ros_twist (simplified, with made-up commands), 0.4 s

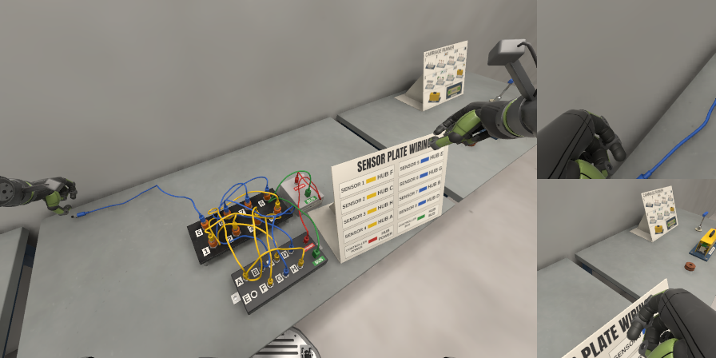R 465 -356 340, 29 36 -89, 77 -64 -1, 13, tips 18 27 106, 18 67 108, 6 43 75, -10 40 66, -21 39 59. L 466 609 92, 0 5 -100, -97 -26 -1, 14, tips 17 -27 107, 18 -67 107, 6 -44 74, -10 -40 66, -21 -39 60. Base. Head 0 48. Camera 100 1 618, 67 0 -74, 0 -100 0

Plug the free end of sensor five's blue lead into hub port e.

right_twist: {linear: {x: 0.001, y: 0.001, z: 0.000}, angular: {x: 0.00, y: 0.00, z: 0.00}}
right_gripper: {position: 0.013}
right_thumb: {thumb_x: 0.000, thumb_y: 0.000, thumb_z: 0.000}
right_index: {index_x: 0.000, index_y: 0.000, index_z: 0.000}
right_middle: {middle_x: 0.000, middle_y: 0.000, middle_z: 0.000}
right_ring: {ring_x: 0.000, ring_y: 0.000, ring_z: 0.000}
right_little: {little_x: 0.000, little_y: 0.000, little_z: 0.000}
left_twist: {linear: {x: 0.025, y: 0.120, z: -0.076}, angular: {x: -0.10, y: 0.00, z: 0.28}}
left_gripper: {position: 0.014}
left_thumb: {thumb_x: 0.000, thumb_y: 0.000, thumb_z: 0.000}
left_index: {index_x: 0.000, index_y: 0.000, index_z: 0.000}
left_middle: {middle_x: 0.000, middle_y: 0.000, middle_z: 0.000}
left_ring: {ring_x: 0.000, ring_y: 0.000, ring_z: 0.000}
left_little: {little_x: 0.000, little_y: 0.000, little_z: 0.000}
cmd_vel: {linear: {x: 0.000, y: 0.000}, angular: {z: 0.000}}
head: {pan: 0.00, tilt: 0.00}
